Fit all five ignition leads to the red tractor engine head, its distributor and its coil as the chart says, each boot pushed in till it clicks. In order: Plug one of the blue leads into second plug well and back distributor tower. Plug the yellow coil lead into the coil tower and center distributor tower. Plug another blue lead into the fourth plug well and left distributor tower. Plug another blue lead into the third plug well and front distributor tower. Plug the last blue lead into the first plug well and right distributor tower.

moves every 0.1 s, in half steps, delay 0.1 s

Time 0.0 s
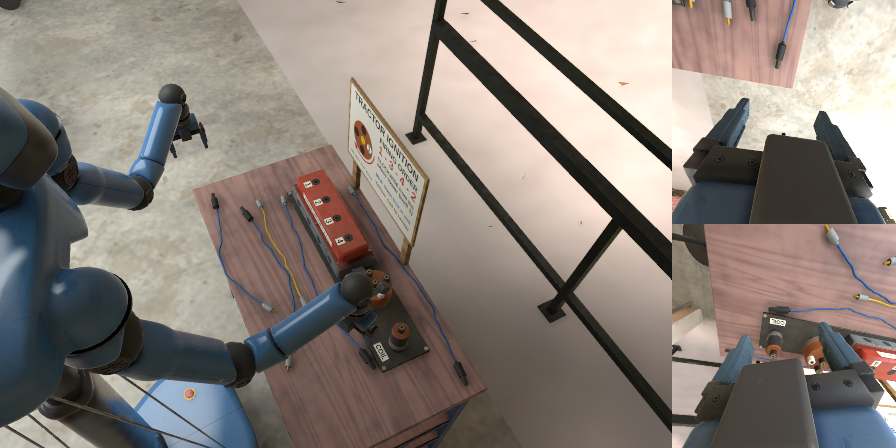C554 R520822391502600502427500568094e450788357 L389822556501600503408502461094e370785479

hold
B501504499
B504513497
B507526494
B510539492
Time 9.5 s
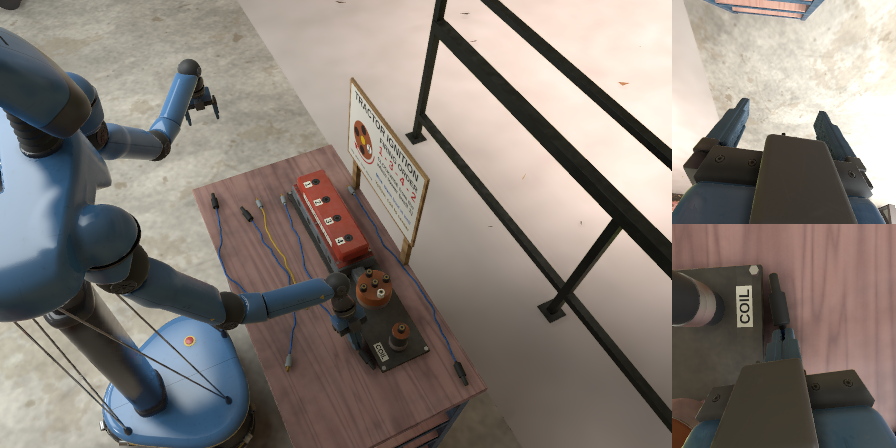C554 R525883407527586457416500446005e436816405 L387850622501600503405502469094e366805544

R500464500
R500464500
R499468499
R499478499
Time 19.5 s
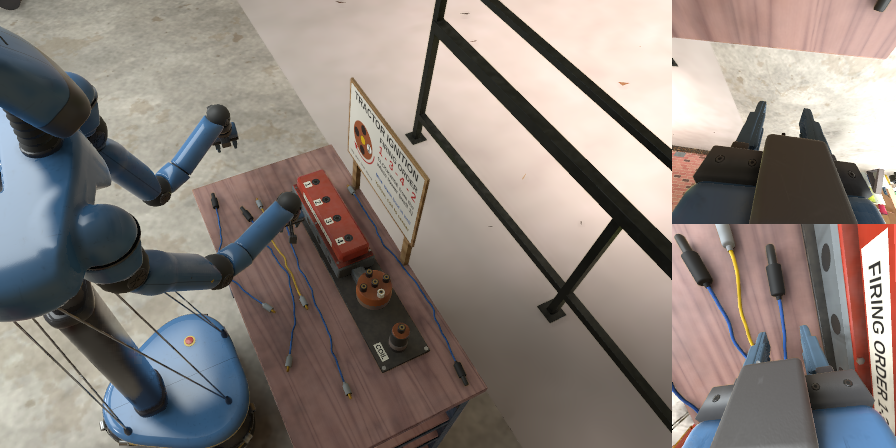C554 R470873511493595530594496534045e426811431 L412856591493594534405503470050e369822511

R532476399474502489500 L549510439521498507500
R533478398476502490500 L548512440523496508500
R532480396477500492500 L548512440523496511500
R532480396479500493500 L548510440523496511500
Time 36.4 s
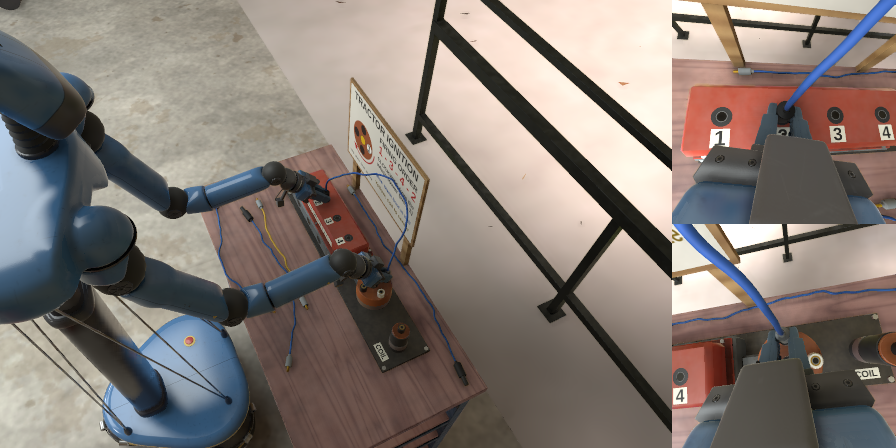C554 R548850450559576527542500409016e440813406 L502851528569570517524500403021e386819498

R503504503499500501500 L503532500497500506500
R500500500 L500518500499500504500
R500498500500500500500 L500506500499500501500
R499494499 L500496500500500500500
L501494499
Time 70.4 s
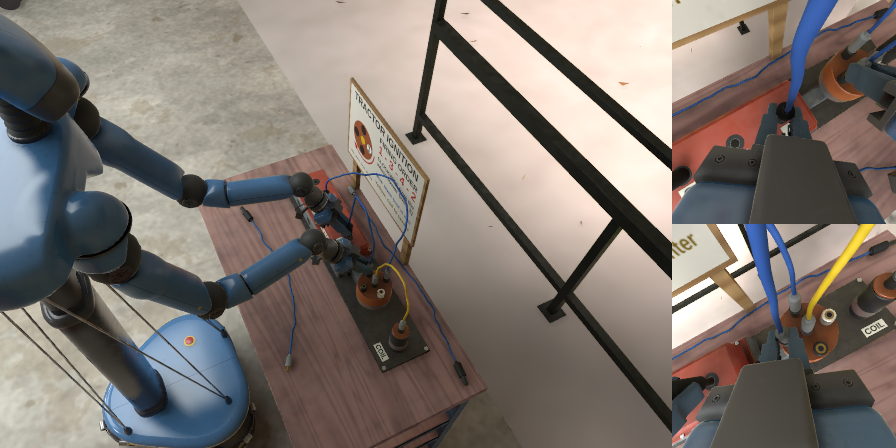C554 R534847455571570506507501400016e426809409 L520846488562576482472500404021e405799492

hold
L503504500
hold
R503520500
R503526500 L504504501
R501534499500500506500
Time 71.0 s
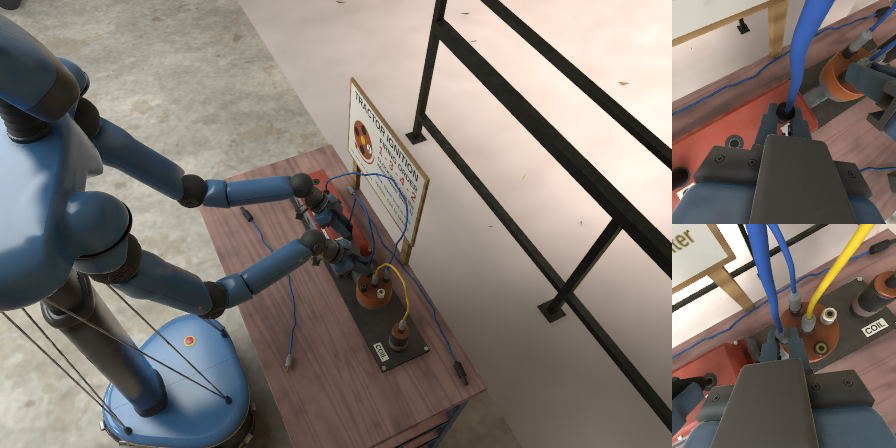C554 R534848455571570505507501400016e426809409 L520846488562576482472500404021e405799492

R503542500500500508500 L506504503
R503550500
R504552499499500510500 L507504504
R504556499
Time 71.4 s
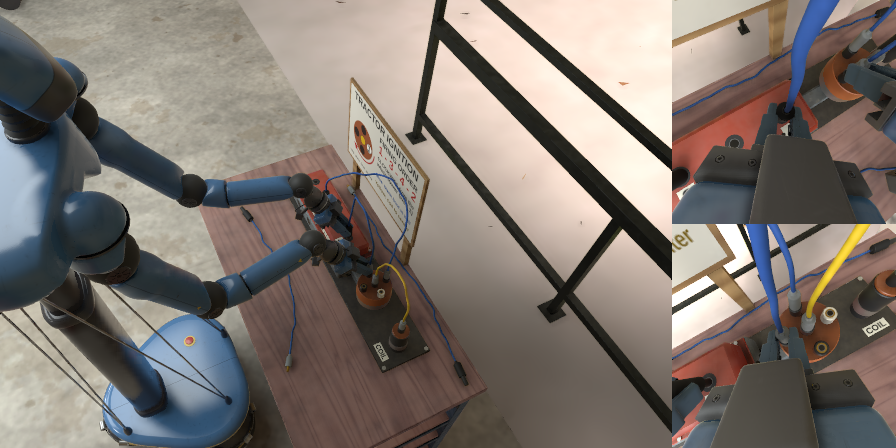C554 R534849455572570506506501400016e426809409 L520846488562576482472500404021e405799492

R504550499499500513500
hold
hold
hold
R501528499500498506500 L504516501
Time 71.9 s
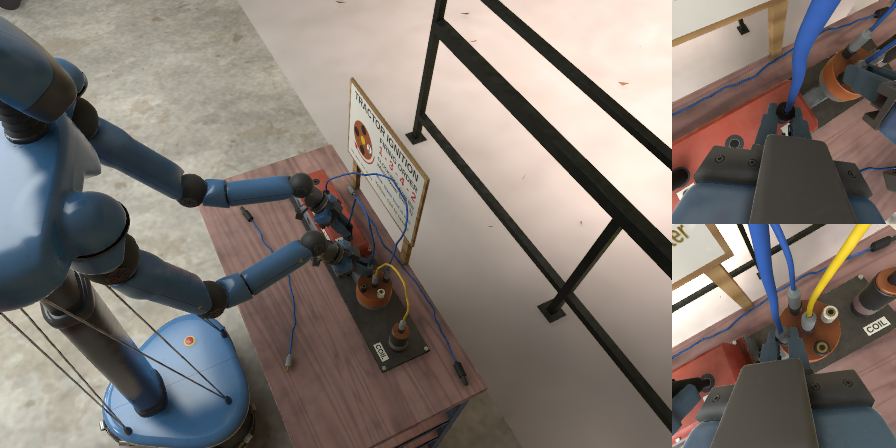C554 R534850455571570505506501400016e427809409 L520846488562576482472500404021e405798492

R501510499500498503500 L501528501
R501506501500500503500 L500536500
R503506503 L501538501
L501544501501500504500
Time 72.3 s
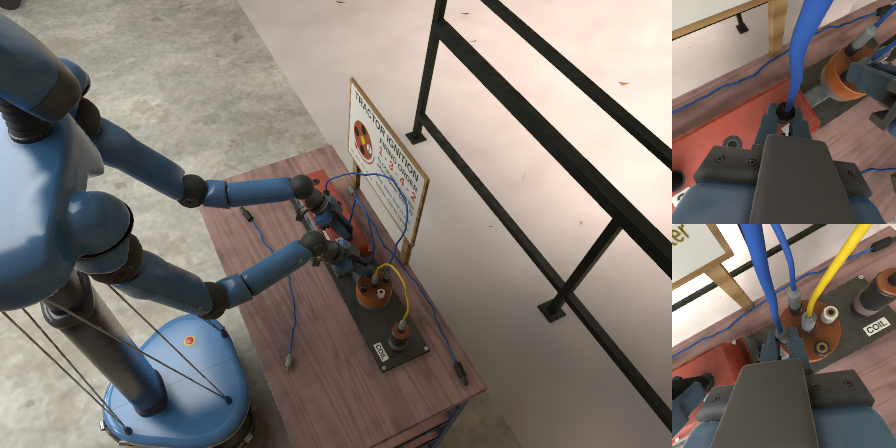C554 R534850455571570505507501400016e426809409 L520848488562576481472499404021e404799493

R506506503 L503552500503500508500
R507506504 L503558500
L503560500
L503552500501500507500
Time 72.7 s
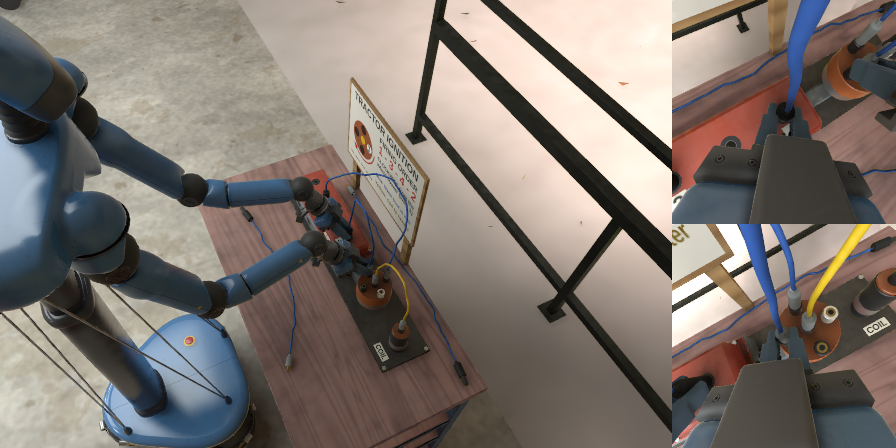C554 R534850455571570505507501400016e426809409 L520851488562576482472500404021e406798492

hold
hold
R503504503 L501532501500500506500
R500502500500500500500 L500516500500500503500
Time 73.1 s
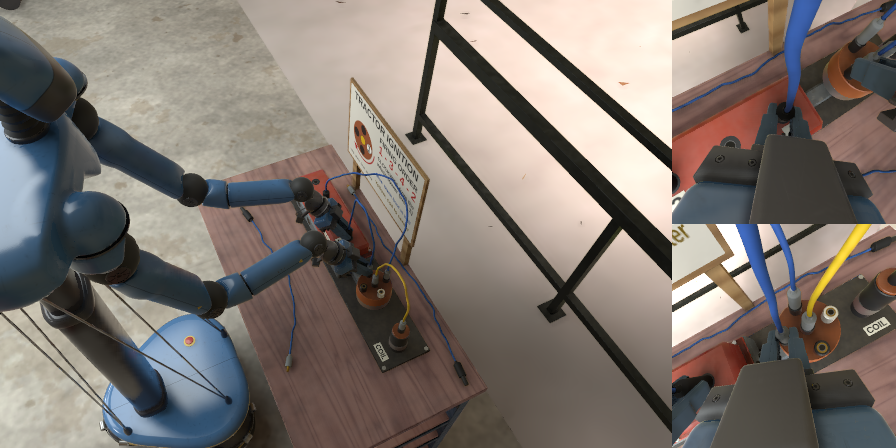C554 R534850455571570505507501400016e427809409 L520851488562576482472500404021e406798493

R500498500 L500504500500500500500
R500494500 L500494500
R500494500501500499500 L500492500499500499500
hold
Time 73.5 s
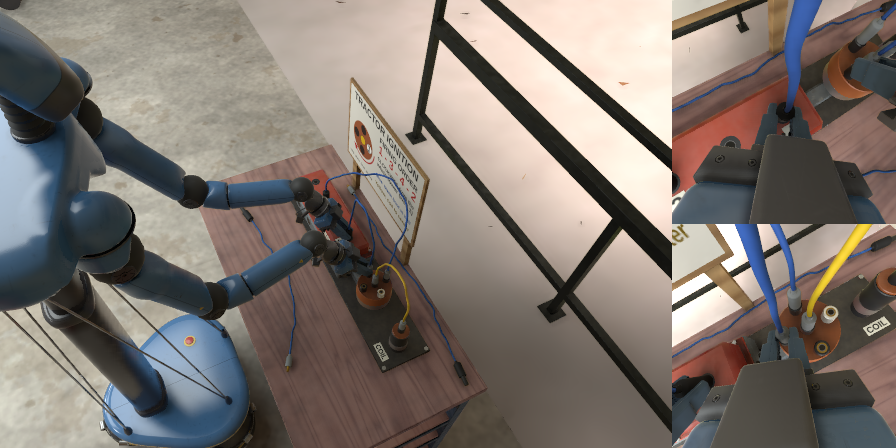C554 R534850455571571505507501400016e425810409 L520851488562576482472500404021e404800492

hold
R500496500500500497510 L500494500499500499510
R499498499500500497509 L499496501499500499509
R494496500 L494492503
R490490499500500500500 L487486504
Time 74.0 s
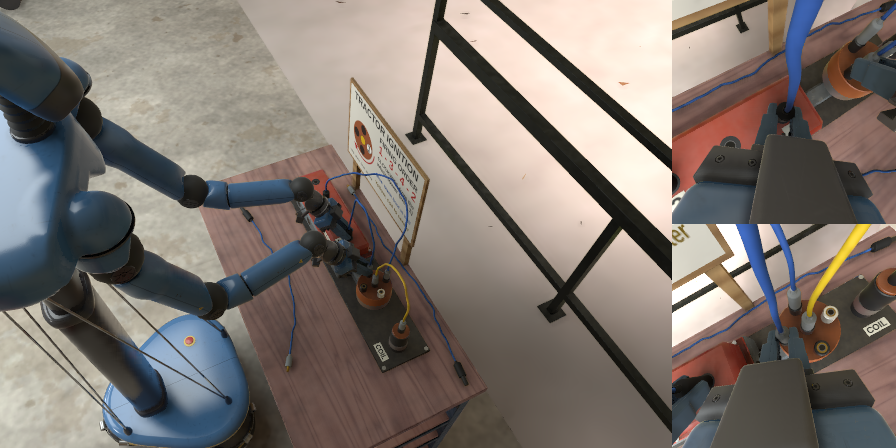C554 R534850455571570506507501400016e425810408 L520851488562576482472500404021e404799492

R477486495496498504500 L469482506501502499500
R466492492492496509500 L452480506501502499520
R463496486485494513500 L435474506504504499500
R459504479480490517520 L419472505507506499500
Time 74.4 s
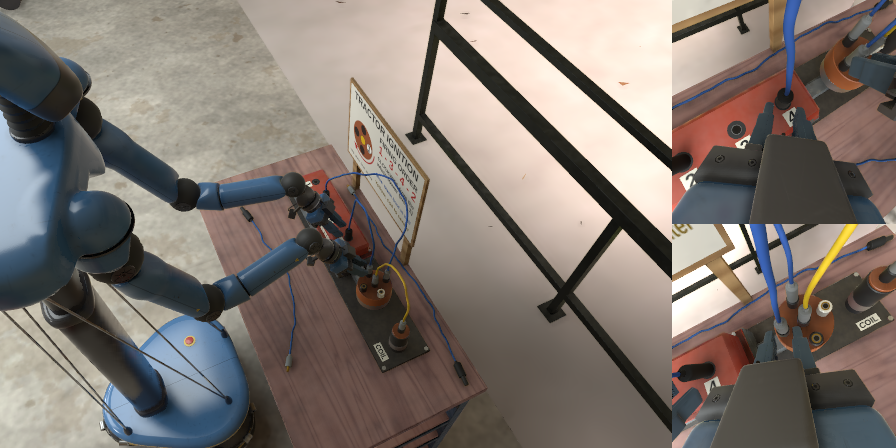C554 R529847453568573504509497400025e423810408 L512846490563576482471501404030e398803493

R456514471479486521500 L411474499511510500500
R452520464476486524500 L407476492517512500500
R449522458475484523500 L404480490521514504500
R447522454475482523500 L405488491523514511500
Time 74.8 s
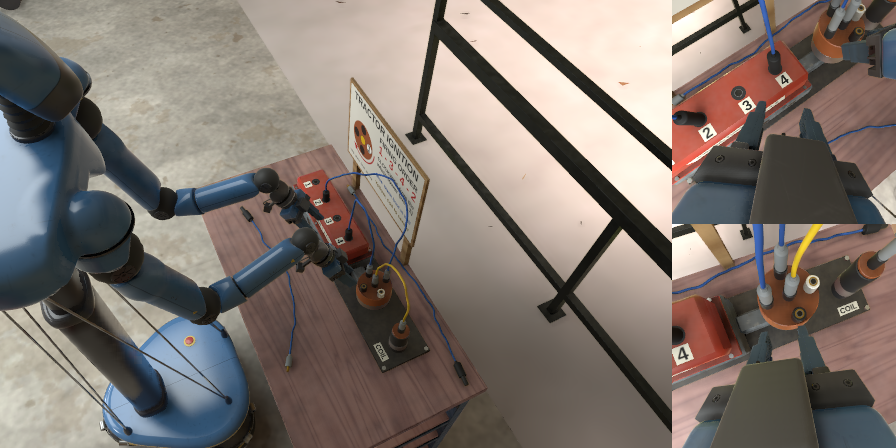C554 R519850447555583496521482404045e421811406 L492840489562577485464511407050e381811491

R447524451478482523500 L409498498524514515500
R449524450478480523500 L415508506524512518500
R449524450478480523500 L425516516524512521500
R449524452479480524500 L432524526526512525500
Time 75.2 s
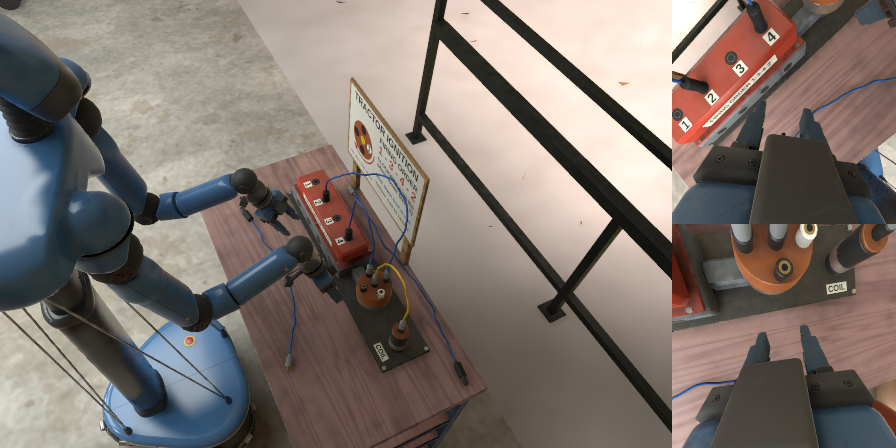C554 R507856435541590488539471413045e416813402 L473840489551586494453522415050e368815489

R449522452479478524500 L437530533524510527500
R451520452479478521500 L442532539524508527500
R453518454479478521500 L447534543523508528500
R454518455479478521500 L450536546520508528500
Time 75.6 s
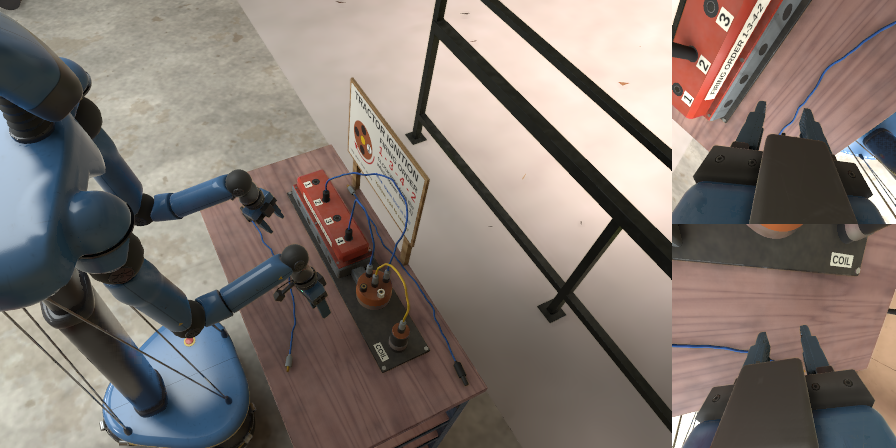C554 R496860425528594479559466426045e411815399 L459846497534594508442527423050e364815489

R457516458479478521500 L454536547520506528500
R459514459480478523500 L458536548520506528500
R461512462479480524500 L461534548520506528500
R466510464478480523500 L464534548521506530500
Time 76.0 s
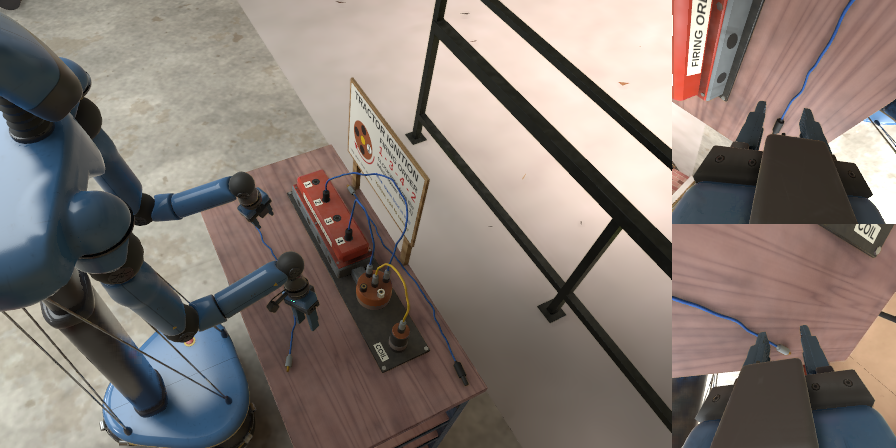C554 R487864415516593469576468443045e407815396 L449854508514597521432524430050e364816489

R467510468479478521500 L466532546520506528500
R469510469480478523500 L469530543519504530500
R471508472479480524500 L472528540519504530500
R476508473479480524500 L475526537519504530500
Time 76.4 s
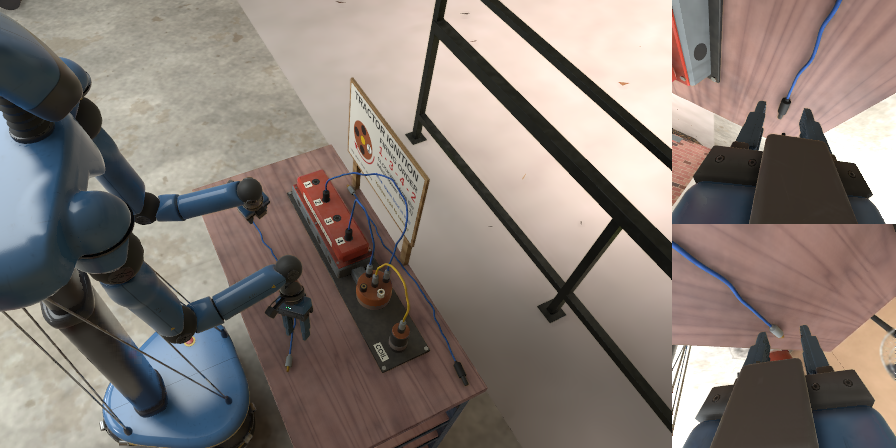C554 R480866408507589456589474462045e406816395 L442861518493594535425518436050e366815489

R479508476478480523500 L479524536520504528500
R481506479478482523500 L482520530519504530500
R486506483479482524500 L482516524519502530500
R489506486479482524500 L486514520517502528500
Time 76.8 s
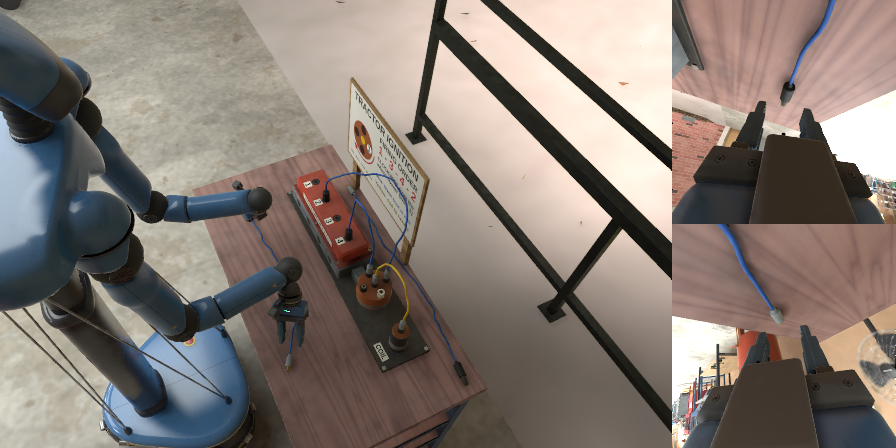C554 R475868403499581441597486479045e407815396 L437866525474584548420509441050e372814490

R490508487480486520500 L490514516516504524500
R494512489485488516500 L490514513511502520500
R497514492490492510500 L492516509507500513500
R499514493496496504500 L494514506504500507500
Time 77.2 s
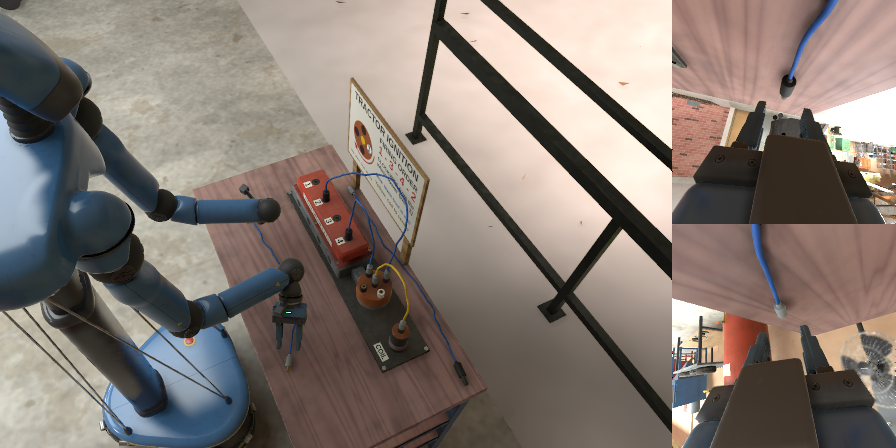C554 R473870400495572431600499491045e410815399 L435870528461573557418500442050e379812490

R499510496 L497510503
R499506499500500500500 L499506501
R499502499
hold
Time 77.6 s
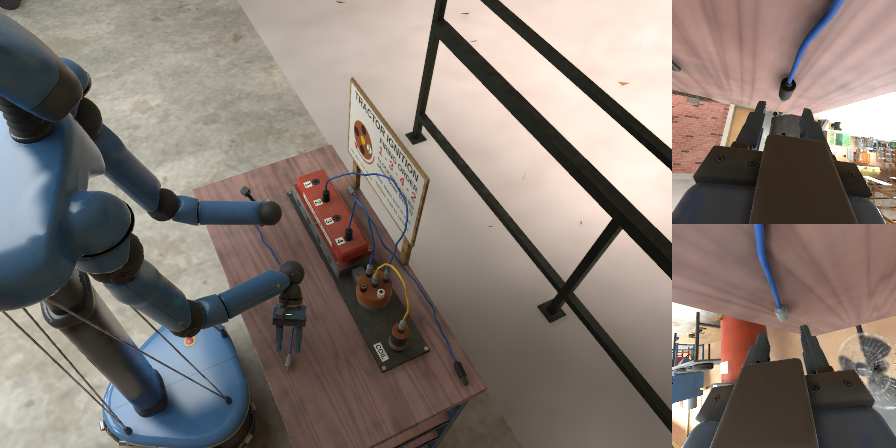C554 R473872400494571430600500492045e410815399 L434872529459571558418500443050e381811490

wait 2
R500504494500502500488 L496504504500500500488
R498510490 L492510509
R497518483 L487520513
R497524477 L486526517
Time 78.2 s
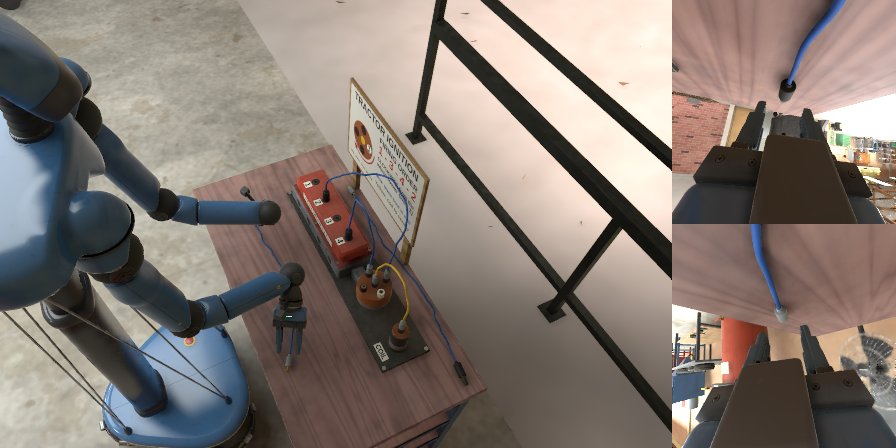C554 R473873398494571430600500491045e410815399 L433873530459571558418500443050e380812490

R498528482500500500500 L489530514501500499500
R498530487 L492530509
R499526493 L496526504
R500522497500500500500 L500520503
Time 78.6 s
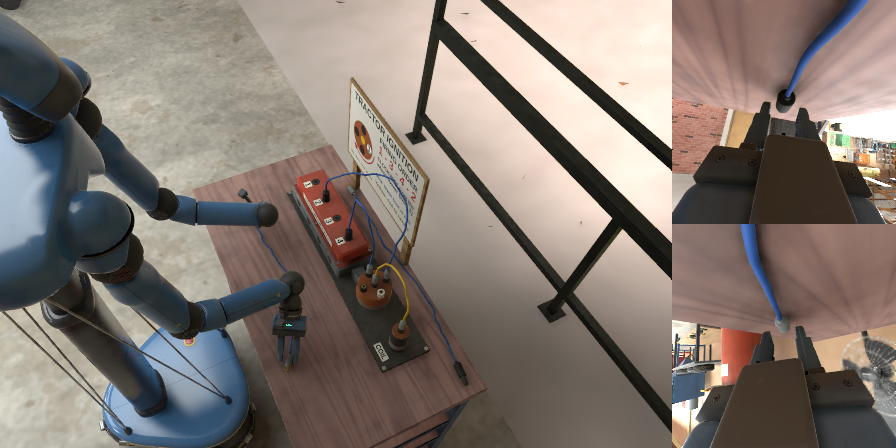C554 R473879394493571430600500491033e410815398 L431879533459571558418500442038e379812491

R501514499 L499514501
R501506501 L500508500
R499502501
hold
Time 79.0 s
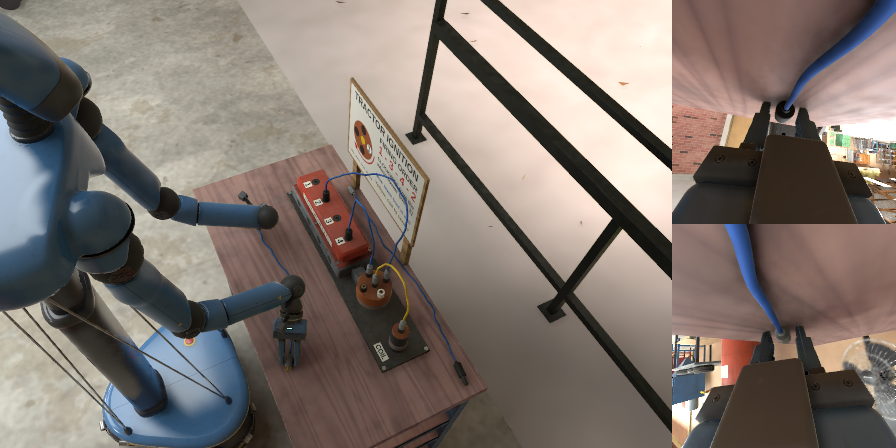C554 R473883394493571430600500491033e411815398 L431883533459571558418500442038e381811491

hold
R500502500500500500467 L500502500500500500462
hold
hold
hold
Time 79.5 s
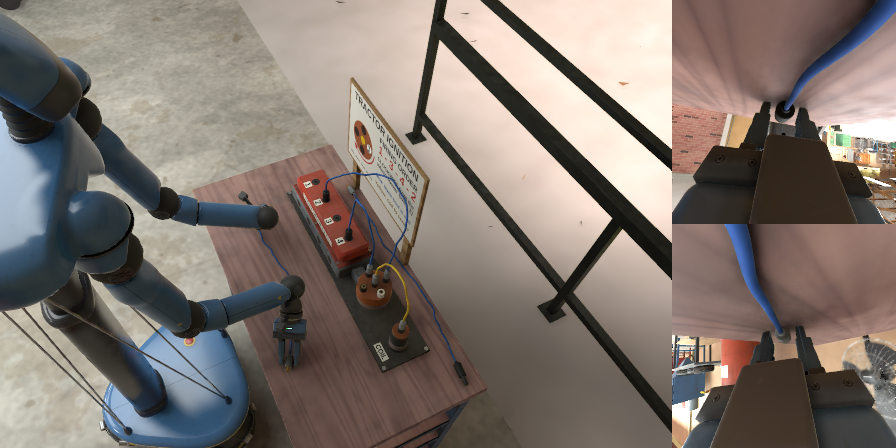C554 R473883394494571429600500491033e411815398 L430883533459570558418500442034e381811491

R500502500500500500500
hold
R500500500 L501500501
R500494500 L501494501
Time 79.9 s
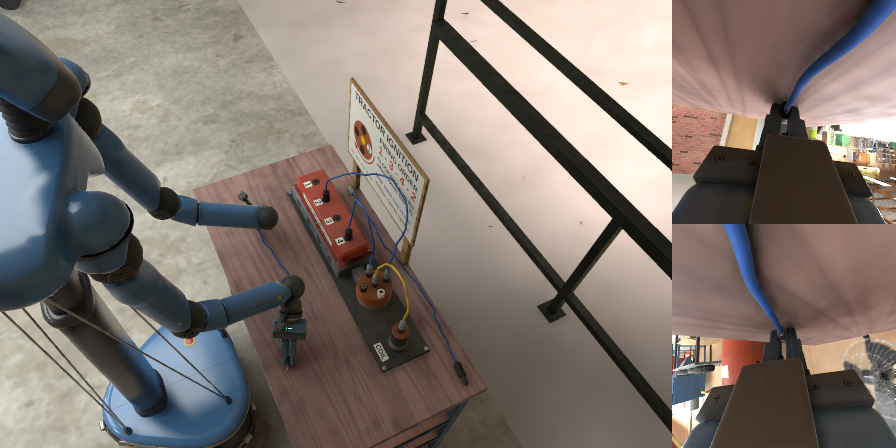C554 R473883394493571429600500490010e411815398 L430883533459570558418500442014e381811491

R500482500 L501482501
R500470500 L500470500
R499464499 L499464499
R499462499 L499462499
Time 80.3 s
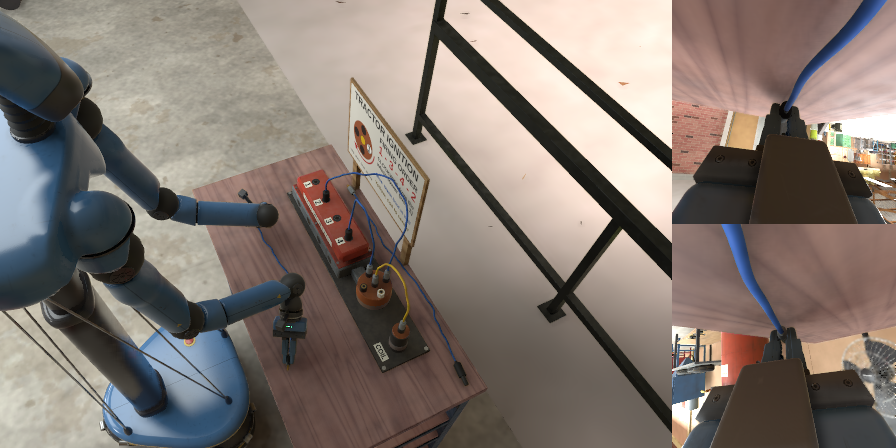C554 R473879394493571430600500491010e410815398 L431879534460571558418500443014e379812491

R500468500 L500468500
R500478500 L500478500
R500488500 L500488500
L500494500
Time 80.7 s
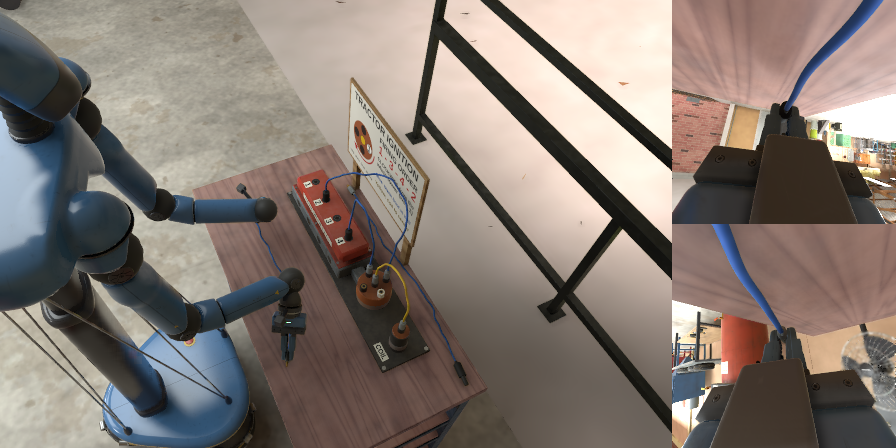C554 R473872394493571430600500491010e408815397 L431872533460571558418500442014e377813491

R500498500
hold
hold
B499498502
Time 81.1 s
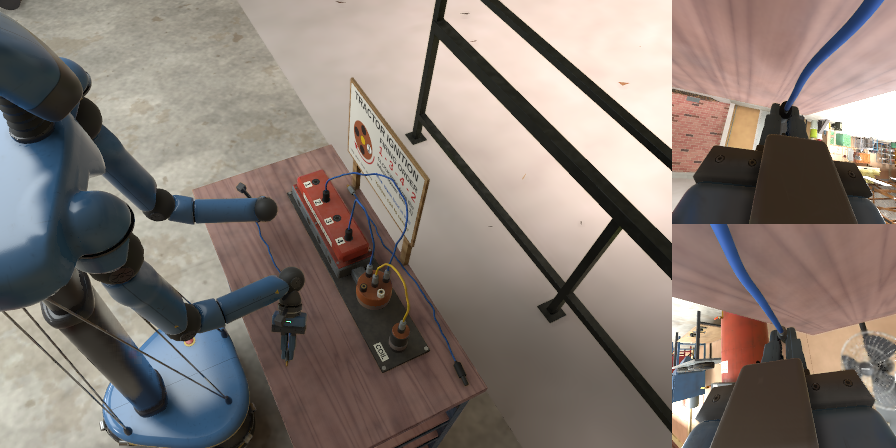C554 R473872394493571430600500491010e408815397 L431872533460571558418500443014e377813491

B498490508
B497479517
B497468524
B496460530
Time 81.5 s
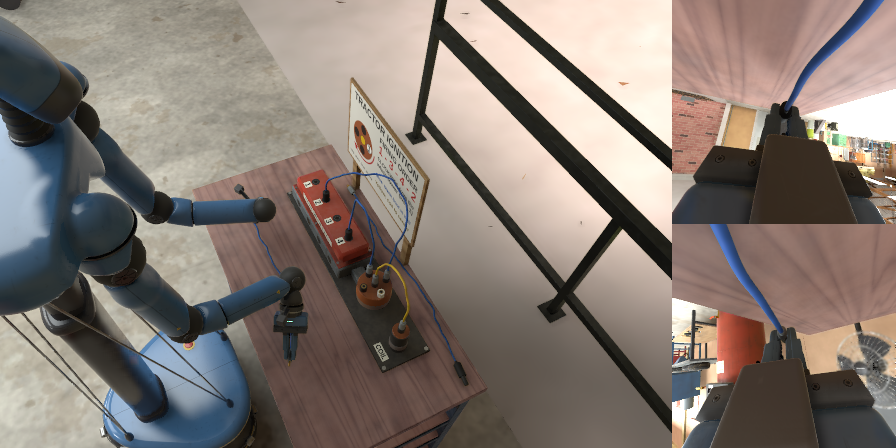C554 R475871393496570429600500494010e410815394 L428872531458571556420500440014e376813487

B495455535
B495452537
B495452537
B495454536
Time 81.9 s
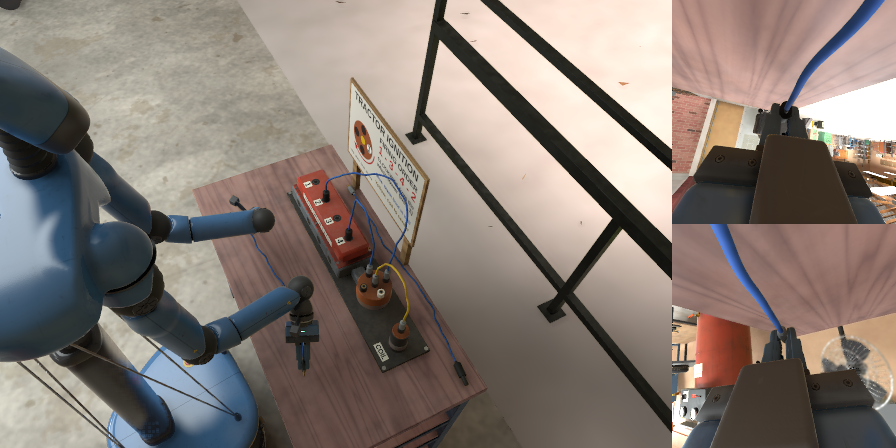C554 R486872386503571429600500505010e420815381 L425871518452571552427501431014e377813470

B496460533
B497466527
B497475520
B498485512
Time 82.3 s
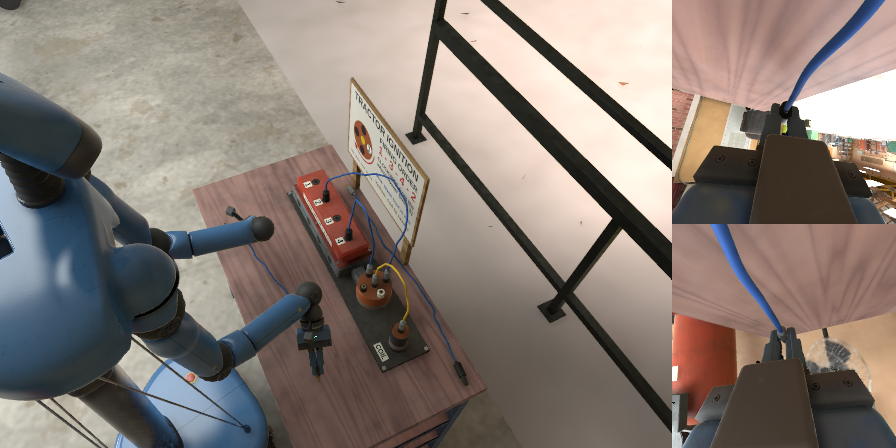C554 R496872382510571430599500514010e431815371 L422871507447570547434501425014e379813455

hold
hold
B500500500
hold
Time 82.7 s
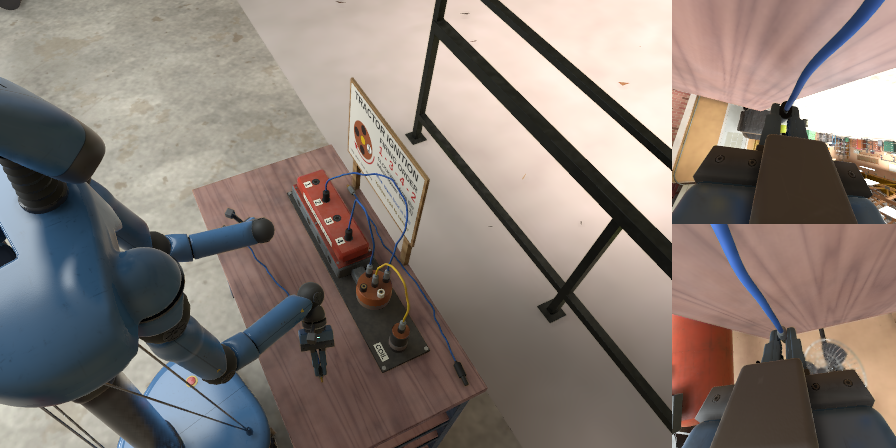C554 R497872382511571430599500516010e434815369 L421872507446571546435500424014e380813452

hold
hold
R501498499504502499500 L503494497500498497500
R501494504508504497500 L503492500500494492500
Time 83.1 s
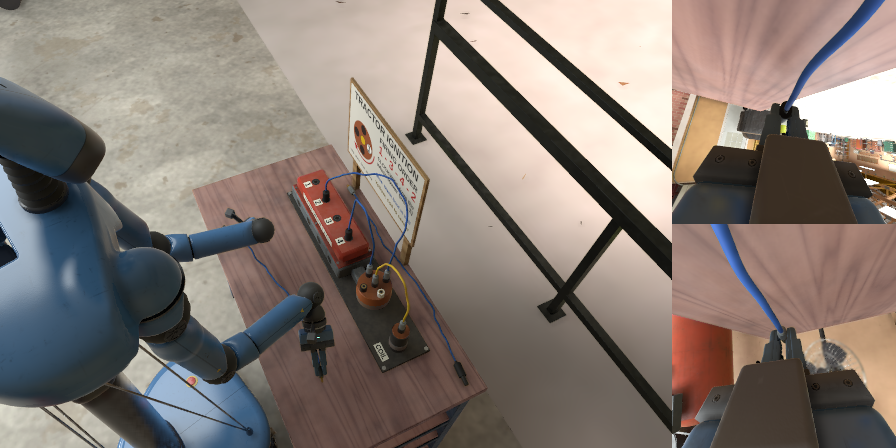C554 R497872382511571430599500516010e434815369 L422871506446571546435501424014e380813452

R503492508515506493500 L503488500498490484500
R507492513520508489500 L510482498498486479500
R513494515525510486500 L520476497498482476500
R519496518528512486500 L527474496498482473500
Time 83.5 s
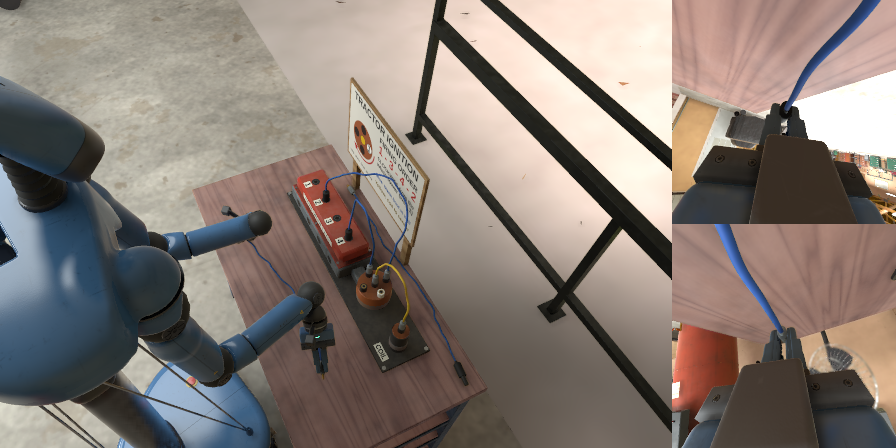C554 R498870384513579440599492510010e432816367 L423868506452578541443508418014e378813451

R523496525530514487500 L534474497498482470500
R526494531531516486500 L541474498497482469500
R526492537530516484500 L551474500497482469500
R527490541528516486500 L558472501497482469500
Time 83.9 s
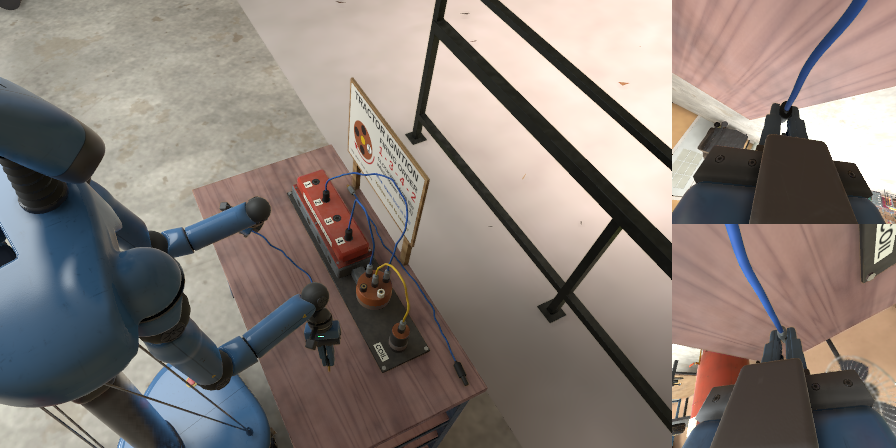C554 R504869390516589457598480495010e432816365 L432862505466588534458518411014e378813453

R530486544528516486500 L564470501498482467500
R529482545530518487500 L571470502498482467500
R529480548528518488500 L576468502497484469500
R530476552527518487500 L579468502497484469500
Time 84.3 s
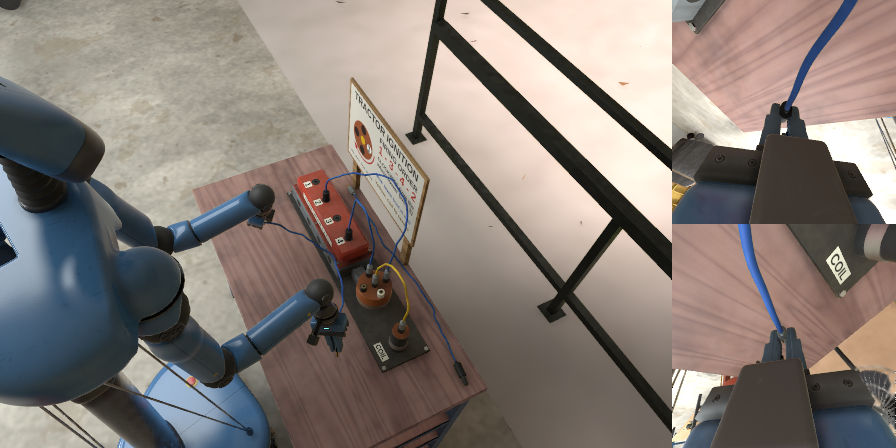C554 R510866400521595475594473477010e434816366 L447856506484594529476525406014e383811455

R527470555528518486500 L582468502498484467500
R526468556530518487500 L585468502498486467500
R525464558530518487500 L585468502497486466500
R525462558528518488500 L585470505495486468500
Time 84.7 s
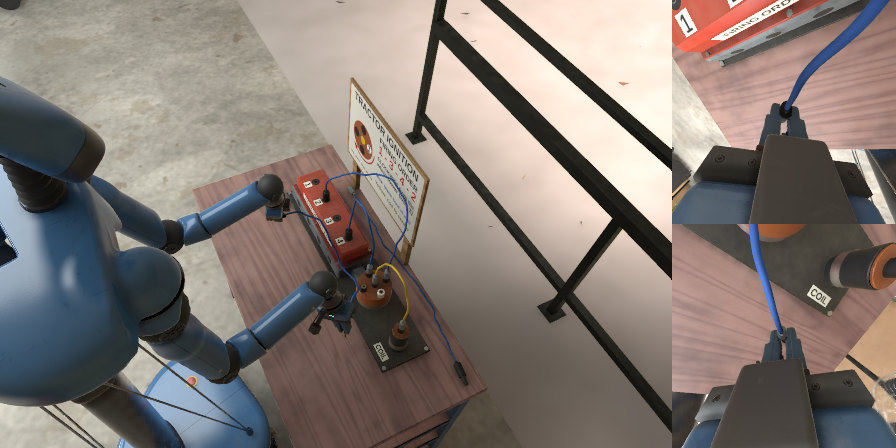C554 R516859412528596492586471458010e436815368 L465849506504596526494527404014e391808458

R523460556528516488500 L585470505495486468500
R523458556530516487500 L583470506497486466500
R522458555531518488500 L579474505497486466500
R520458554531518488500 L575476504495486468500
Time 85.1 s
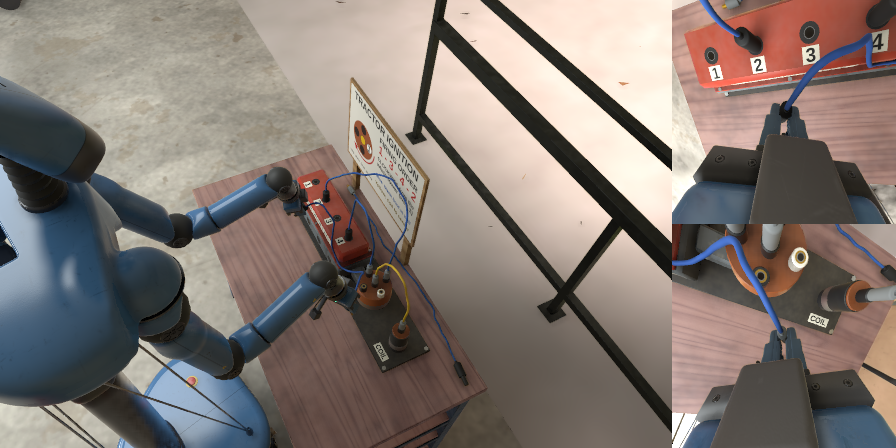C554 R521851425537592509577475441010e439814371 L484843508525593525511523403014e397804461

R517462551531516488500 L571478505495486468500
R516466547528514488500 L565482505497486466500
R515470542531514488500 L559486505495486465500
R515474539531514488500 L551490505494486466500
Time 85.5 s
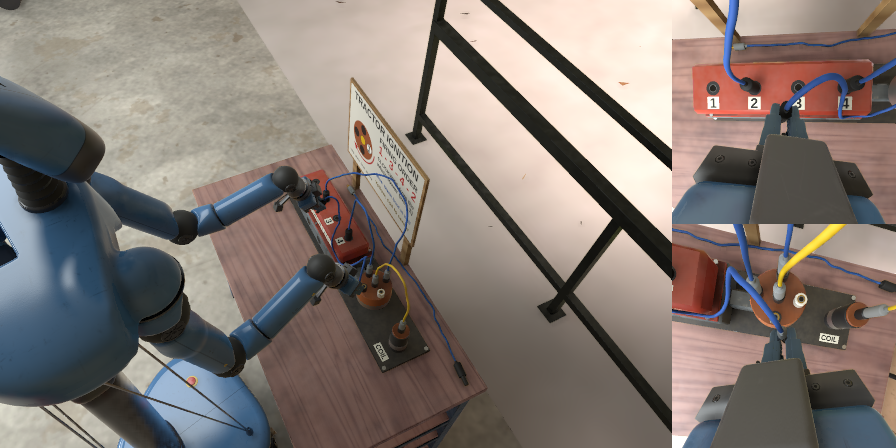C554 R525842436547585524567484427010e439814372 L500838509545585526527515405014e401802462

R512484531530514490500 L540494505494486469500
R512492525530512490500 L530500504495488470500
R509504517523510491500 L521508504497492475500
R507512510517506494500 L513514501498494482500
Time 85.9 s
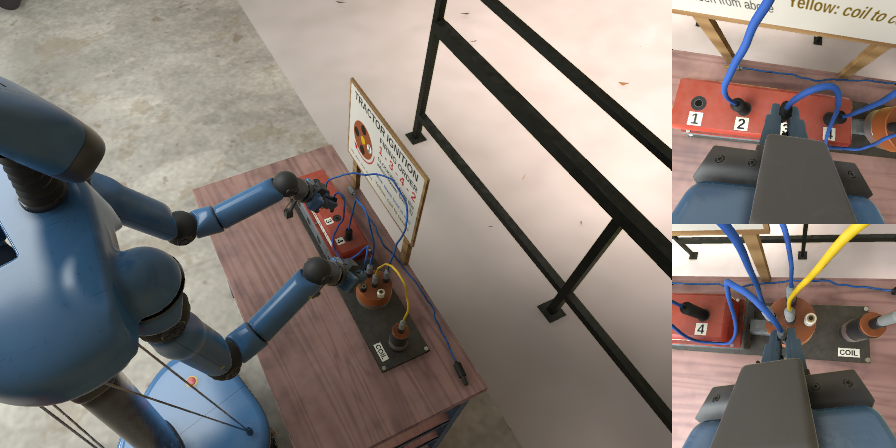C554 R528840443556574537558497419010e437815370 L508838510561574528538504408014e400803462

R503514506510504496500 L506516500498496490500
R501514501 L503514500
R500510500 L500510500
R499506499
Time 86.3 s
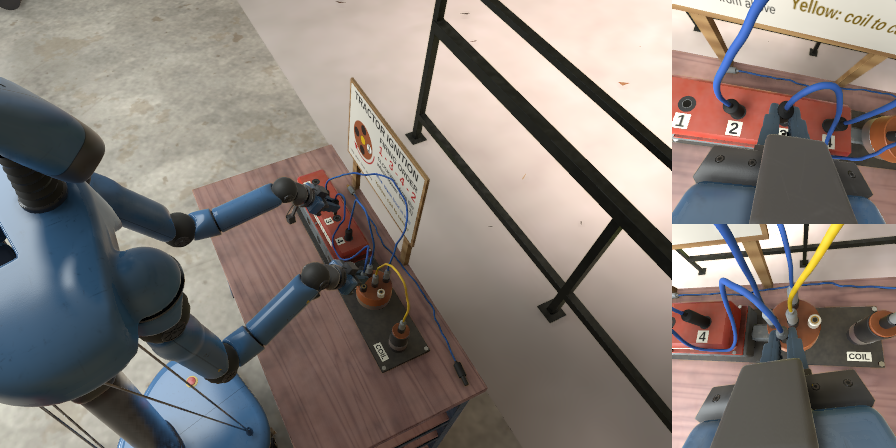C554 R529843444558571540556500417013e435815369 L510841510565570529541500409017e398804461

hold
L500500500
R500498500
hold
hold
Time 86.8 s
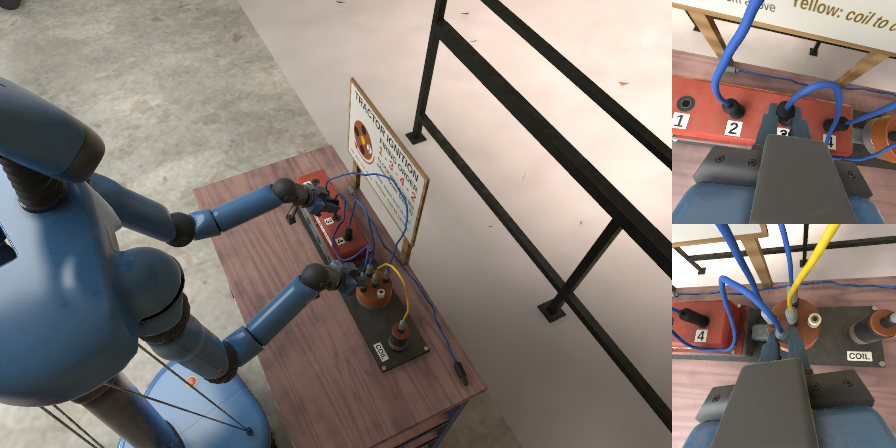C554 R529843444558571540556500417016e435815369 L510842510565570529541500409021e399804461

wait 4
R500500497
hold
L500498497
hold
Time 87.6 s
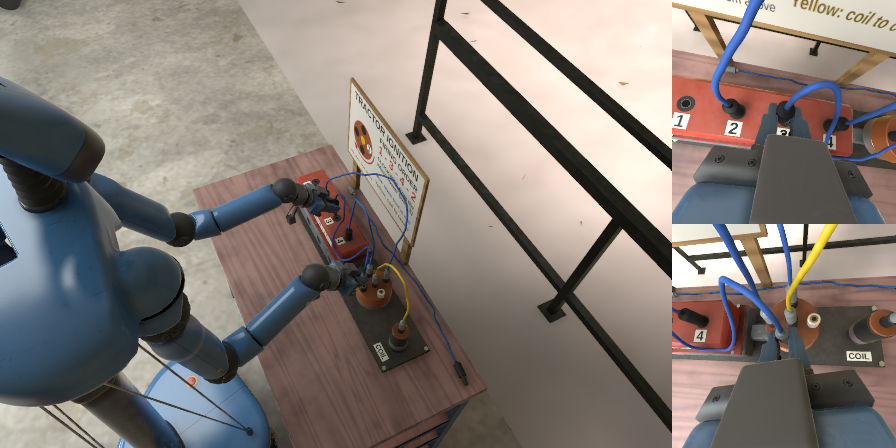C554 R529843444558571540556500417016e435815369 L510842510565570529541500409021e399804461

hold
R501500499501500499500 L501502499
R501502496503500497500 L504502496
R500506492504500496500 L504502493
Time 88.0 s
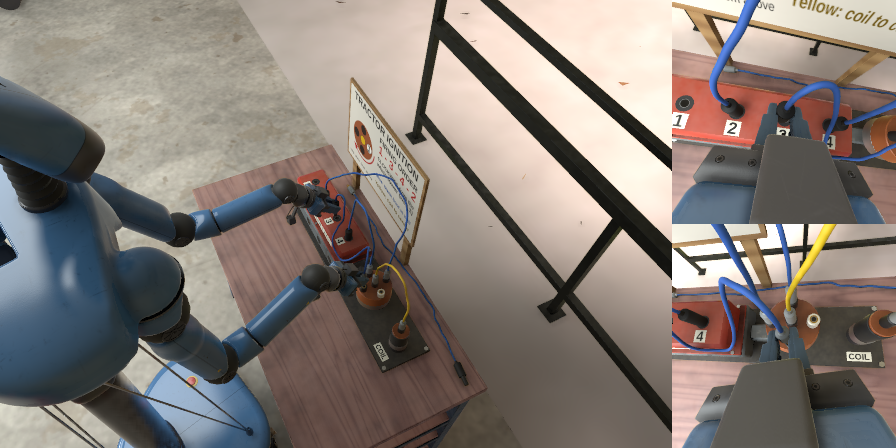C554 R529844443559570540556501417016e435815368 L510842510565570529541500409021e399804461

R500506492503500494500 L504504490
R501506493 L503506491
R501508496501500499500 L503508494
R499512499 L501508499
